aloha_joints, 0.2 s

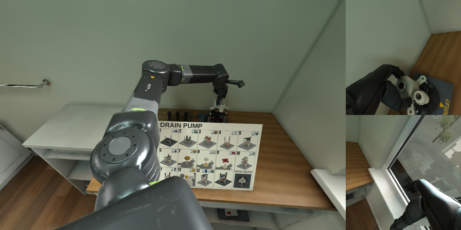R joints 107 49 -66 108 -100 102 -125, 443 -211 1307, 0 0 -100, 100 0 0, 96, tips 15 -12 123, 21 106 124, 4 106 125, -13 107 122, -28 104 102. L joints 94 66 -105 70 70 -52 45, 557 562 1027, -1 0 -100, -86 -52 1, 54, tips 15 -14 124, 24 -83 125, 6 -82 125, -10 -43 56, -22 -42 51. Torso joints 386. Base. Head 65 41. Camera 28 78 1487, 32 69 -65, 91 -42 0
[1.642, 1.155, -1.825, 1.215, 1.224, -0.901, 0.777, 0.56, 0.015, -0.014, 0.124, 0.024, -0.083, 0.125, 0.006, -0.082, 0.125, -0.010, -0.043, 0.056, -0.022, -0.042, 0.051, 1.868, 0.858, -1.145, 1.888, -1.741, 1.788, -2.178, 1.00, 0.015, -0.012, 0.123, 0.021, 0.106, 0.124, 0.004, 0.106, 0.125, -0.013, 0.107, 0.122, -0.028, 0.104, 0.102, 0.386, 0.000, 0.000, 0.000, 1.136, 0.712]

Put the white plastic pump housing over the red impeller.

[1.611, 1.147, -1.842, 1.204, 1.216, -0.852, 0.796, 0.41, 0.016, -0.032, 0.121, 0.023, -0.073, 0.125, 0.006, -0.071, 0.123, -0.010, -0.042, 0.057, -0.022, -0.042, 0.051, 1.871, 0.857, -1.143, 1.888, -1.739, 1.791, -2.178, 1.00, 0.015, -0.012, 0.123, 0.021, 0.106, 0.124, 0.004, 0.106, 0.125, -0.013, 0.107, 0.122, -0.028, 0.104, 0.102, 0.386, 0.000, 0.000, 0.000, 1.136, 0.712]
